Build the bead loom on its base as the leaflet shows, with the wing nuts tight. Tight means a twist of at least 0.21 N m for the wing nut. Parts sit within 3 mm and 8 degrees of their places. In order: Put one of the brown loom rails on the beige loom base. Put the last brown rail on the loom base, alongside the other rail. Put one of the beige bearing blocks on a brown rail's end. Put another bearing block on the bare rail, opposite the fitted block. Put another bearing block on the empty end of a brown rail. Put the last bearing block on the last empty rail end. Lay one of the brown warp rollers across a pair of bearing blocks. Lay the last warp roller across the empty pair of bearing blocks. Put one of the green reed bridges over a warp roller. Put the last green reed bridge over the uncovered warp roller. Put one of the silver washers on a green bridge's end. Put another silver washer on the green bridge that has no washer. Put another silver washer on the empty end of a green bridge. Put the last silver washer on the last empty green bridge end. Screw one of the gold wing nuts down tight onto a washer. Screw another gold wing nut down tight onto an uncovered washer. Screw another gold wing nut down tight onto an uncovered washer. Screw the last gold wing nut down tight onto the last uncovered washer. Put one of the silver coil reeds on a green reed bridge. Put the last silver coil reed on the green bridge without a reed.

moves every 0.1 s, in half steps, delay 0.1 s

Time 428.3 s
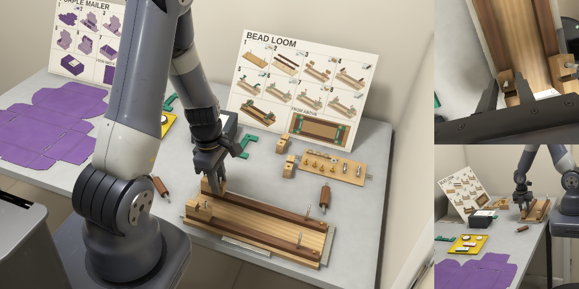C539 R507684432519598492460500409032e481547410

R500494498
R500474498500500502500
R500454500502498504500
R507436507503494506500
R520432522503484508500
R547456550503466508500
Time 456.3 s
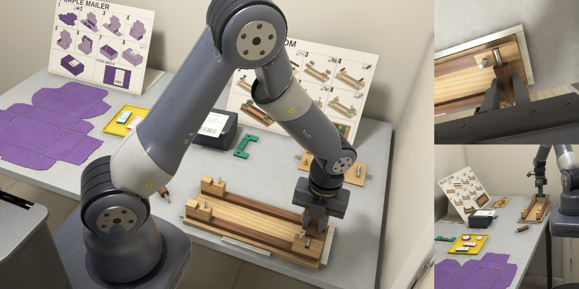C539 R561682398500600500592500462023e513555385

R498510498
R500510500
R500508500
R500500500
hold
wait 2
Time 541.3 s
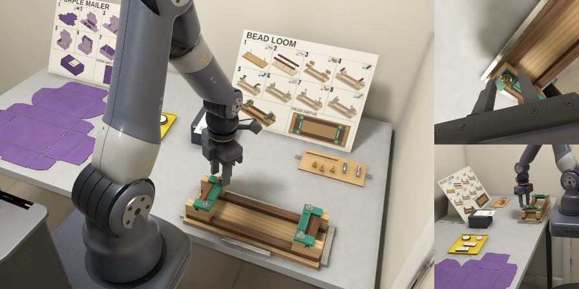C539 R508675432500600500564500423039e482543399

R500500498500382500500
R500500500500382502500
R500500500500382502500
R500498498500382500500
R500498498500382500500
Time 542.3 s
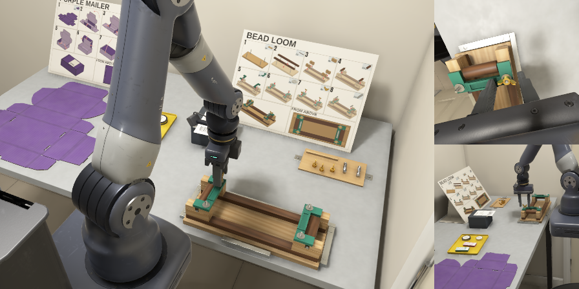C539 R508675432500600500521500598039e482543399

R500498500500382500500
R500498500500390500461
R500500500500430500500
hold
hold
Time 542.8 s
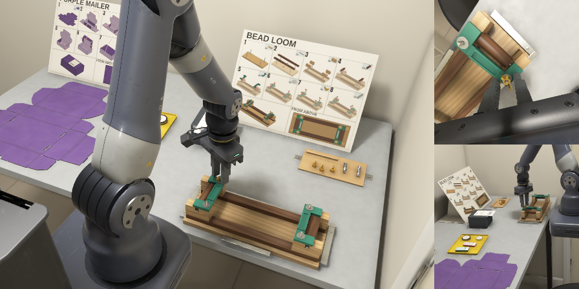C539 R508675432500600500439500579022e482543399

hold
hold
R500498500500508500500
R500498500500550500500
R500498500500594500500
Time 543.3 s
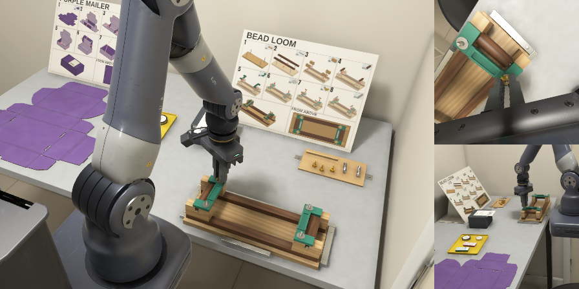C539 R508675432500600500445500584011e482543399

R500498500500614500500
R500498498500618500500
R500498498500618500500
R500498498500618498500
R500498498500618498500
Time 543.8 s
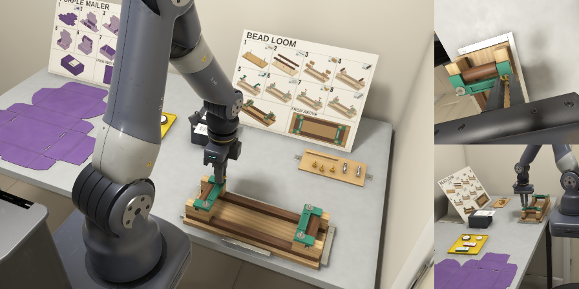C539 R508675432500600500547500588011e482543399

R500498498500620500500
R500498500500618500500
R500498500500618500500
R500498500500620500500
R500498500500618500500
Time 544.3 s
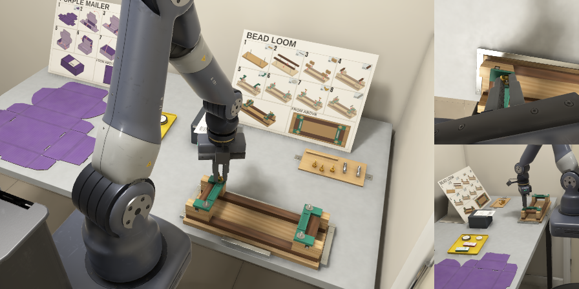C539 R508675432500600500600500495011e482543399

R500498500500618500500
R500498498500618500500
R500498498500618500500
R500498498500618498500
R500498500500618498500
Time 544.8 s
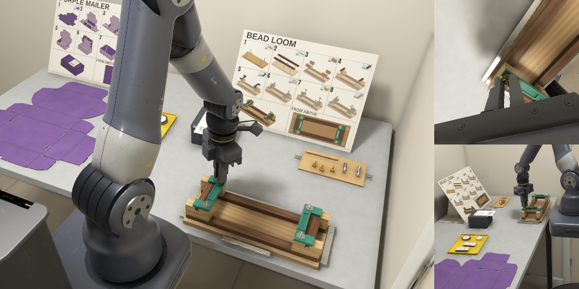C539 R508675432500600500539500408011e482543399

R500498500500618500500
R500498500500618500500
R500498500500618500500
R500498500500618498500
R500498498500618498500
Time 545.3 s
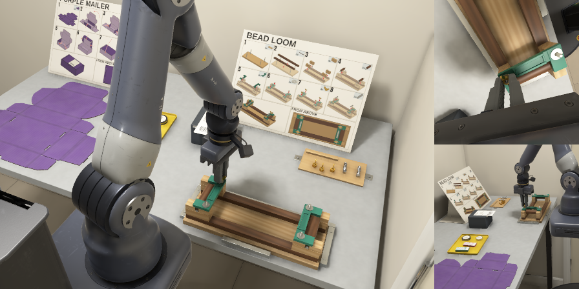C539 R508676432500600500435500424011e482543399

R500498498500620500500
R500498500500618500500
R500498500500618498500
R500498500500610498500
R500498500500568500500
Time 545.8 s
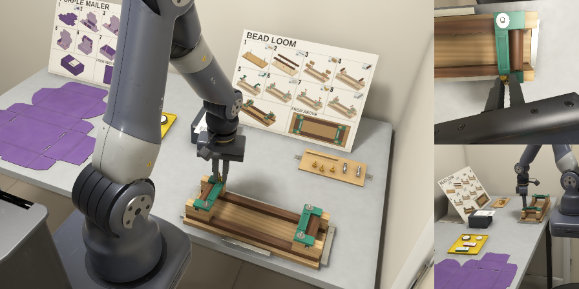C539 R508676432500600500403500526011e482543399

R500498500500524500500
hold
hold
R500498500500450500528
R500498500500400500500
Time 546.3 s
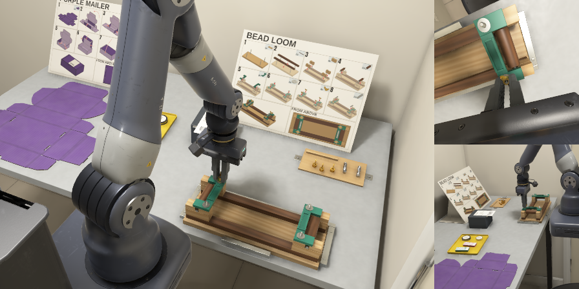C539 R508676432500600500408500540011e482543399

R500498500500384500500
R500500498500384502500
R500500498500382502500
R502500498500380502500
R500500498500382502500
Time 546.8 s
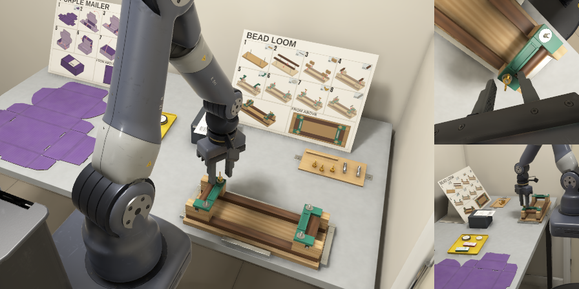C539 R508675432500600500422500437039e482543399

R500500498500382502500
R500500498502382500500
R500500500502380500500
R500498500500382500500
R500498500500382500500
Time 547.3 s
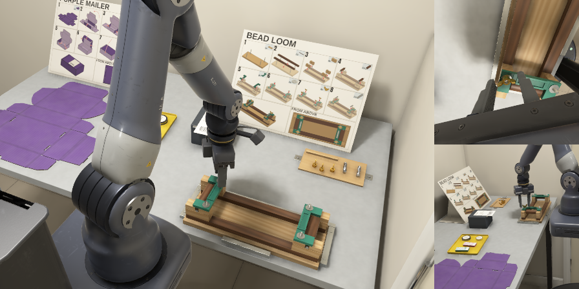C539 R508676432500600500523500403039e482543399

R500500500500382502500
R500500498500384502500
R500500498500382500500
R500498498500382500500
R500498500500382500500
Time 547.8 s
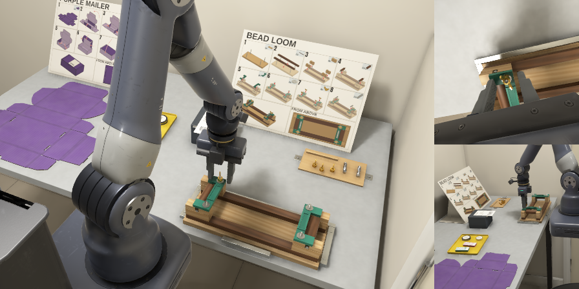C539 R508676432500600500598500478039e482543399

R502500500500380500500
R500500500500382500500
R500500500500382500500
R500500498500380502500
R500500498500382502500
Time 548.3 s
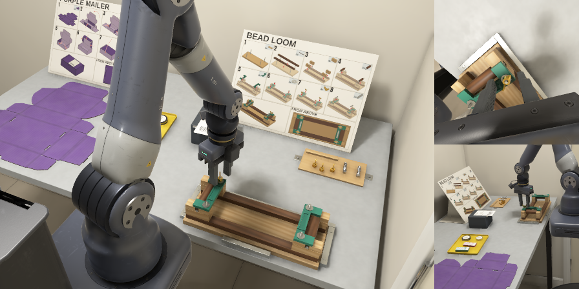C539 R508676432500600500561500579039e482543399

R500498498500384500500
R500498500500380500500
R500500500500380500500
R500500498500392502461
R500500498500432502500
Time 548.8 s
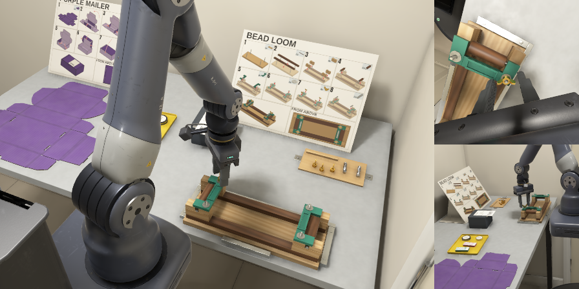C539 R508676432500600499456501590038e482543399

R500500500502476500500
hold
R500500498
hold
R500500500500508500500
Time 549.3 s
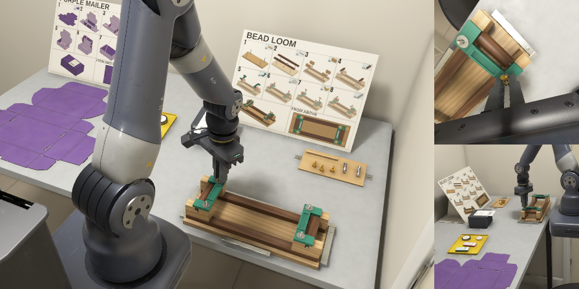C539 R508675432500600500439500579011e482543399

R500500500500550500500
R500500500500596500500
R500500500500616500500
R500500500500618500500
R500500500500618500500
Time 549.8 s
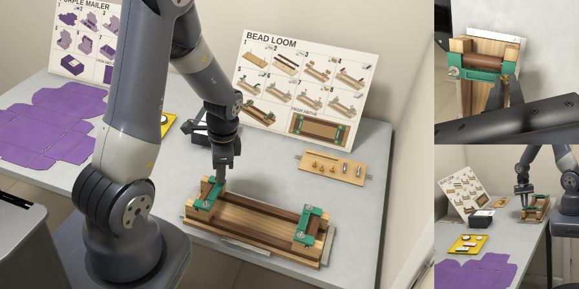C539 R508676432500600500505500600011e482543399

R500500500500620500500
R500500500500618500500
R500500500500616498500
R500500502498618498500
R500500502500620500500
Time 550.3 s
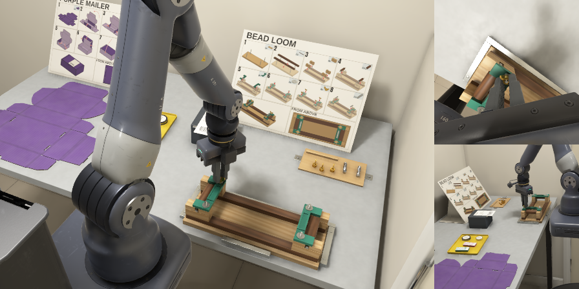C539 R508676432500600500592500540011e482543399

R500500502500618500500
R502500500500618500500
R502500500500620498500
R502500500500620498500
R502500500500618498500
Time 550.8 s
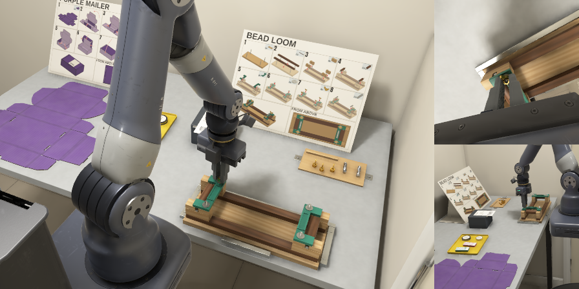C539 R508676432500600500575500434011e482543399

R502500500500620498500
R502500500500618498500
R502500500500618498500
R502500500500616498500
R502500498500618498500
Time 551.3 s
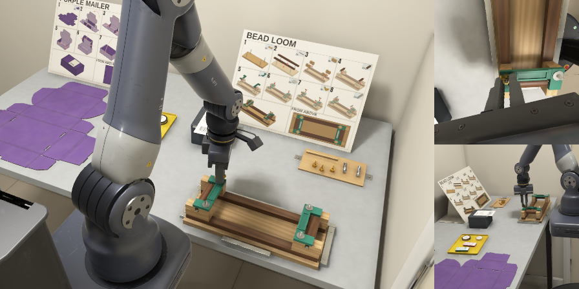C539 R508676432499600500473500404011e482543399

R502500498500618498500
R502500498498618498500
R502500498498620498500
R502500498500618498500
R502500498500618498500
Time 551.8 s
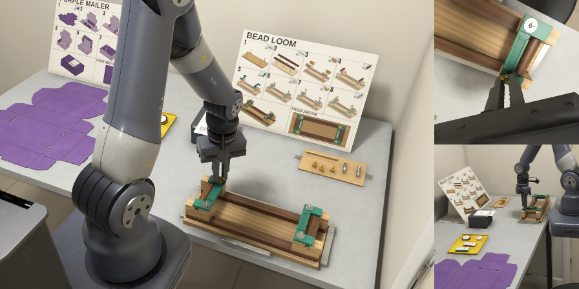C539 R508676432500600500402500482011e482543399

R502500498498610498500
R500500498498568500500
R500500498500524500500
hold
hold
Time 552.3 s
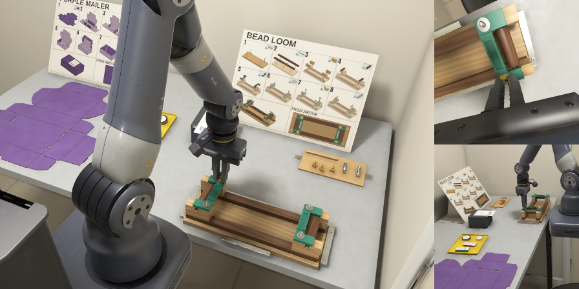C539 R508676432500600500411500545011e482543399

R500500498500450500528
R500500498500400500500
R500500498500382500500
R500498498500384500500
R502498500500382502500
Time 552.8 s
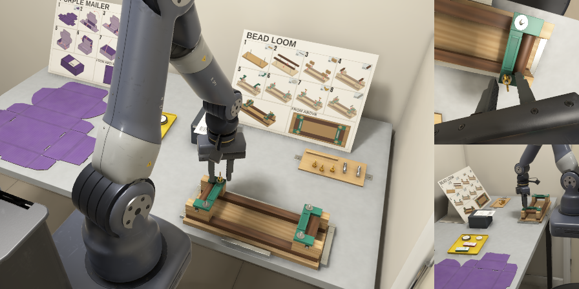C539 R508676432500600500403500477036e482543399

R502500500500380502500
R500500498500382500500
R498500498500382500500
R500498500500382502500
R502498500500382502500
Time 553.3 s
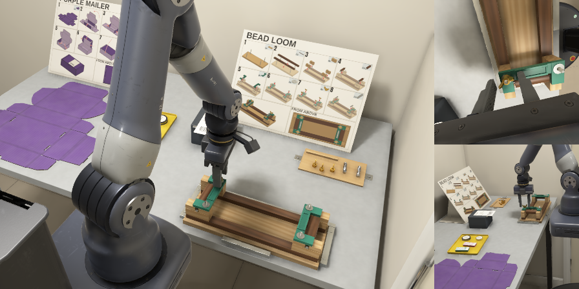C539 R508676432500600500479500402039e482543399

R500500498500382502500
R500500498500382500500
R500500500500382500500
R500500500500380502500
R500500500500382502500
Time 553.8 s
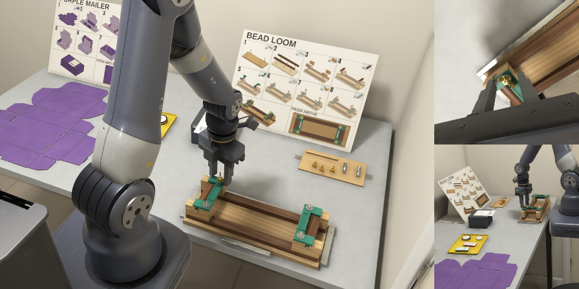C539 R508676432500600500579500439039e482543399

R500498498500382500500
R500498498500380500500
R500500500500382502500
R500500500500382502500
R500500498502382500500
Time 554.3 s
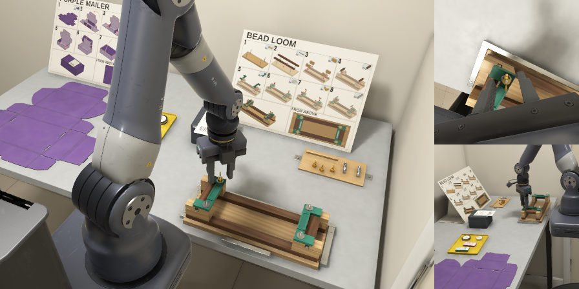C539 R508676432500600500590500544039e482543399

R500500498502382500500
R500500500500382500500
R500498500500382500500
R500498500500380500500
R502500498500382500500
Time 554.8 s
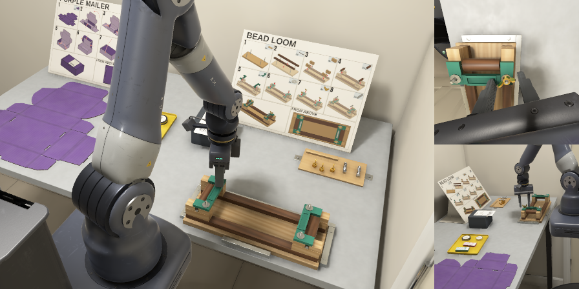C539 R508676432500600500499500600039e482543399

R502500498500390502461
R500500498500432502500
R500500500500476500500
hold
hold
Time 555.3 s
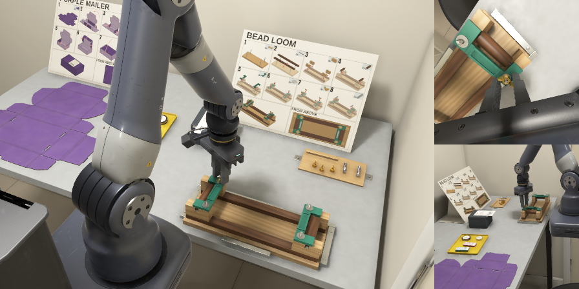C539 R508676432500600500439500579018e482543399

hold
R500498498500508500500
R500498498500550500500
R500500498500594500500
R500498500500616498500
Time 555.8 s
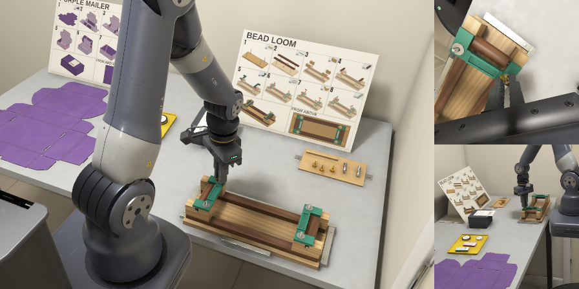C539 R508676432500600500462500592011e482543399

R500498500500618498500
R498498500500616500500
R500498500500618500500
R500500502500618500500
R500500502500620498500
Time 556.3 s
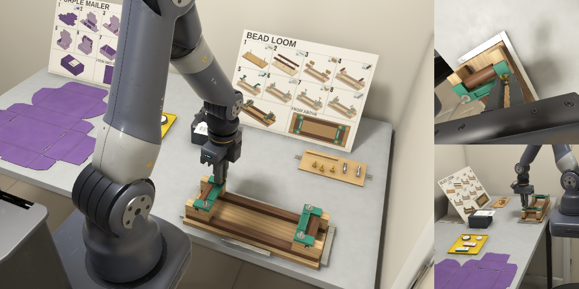C539 R508676432500600500566500576011e482543399

R500500502500620498500
R500500502500618500500
R500500502500620500500
R500500502500614498500
R502500502500586498500
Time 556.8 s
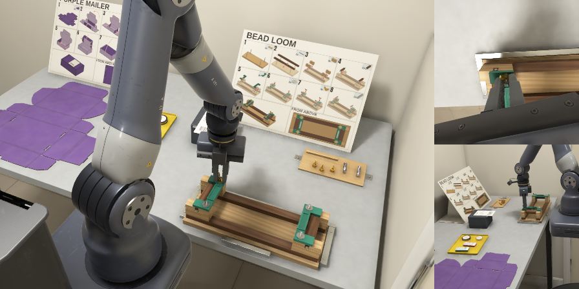C539 R508676432500600500597500474011e482543399

R500500500500468500500
hold
hold
R500500498
hold
R500500498500504500500
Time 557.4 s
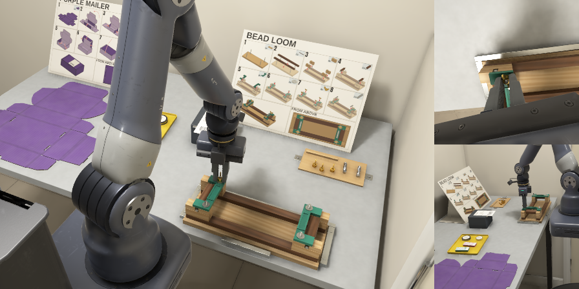C539 R508676432500600500598500478012e482543399

R500500498500518500500
R500500498500530500500
R500500500500532500500
R500500500500526500500
hold
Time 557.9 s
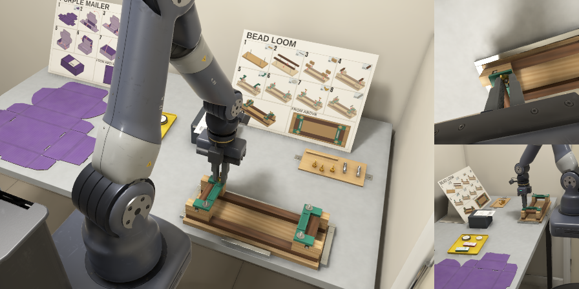C539 R508676432500600499591500458011e482543399

hold
R500500500502502500500
hold
hold
R500500500500516500500
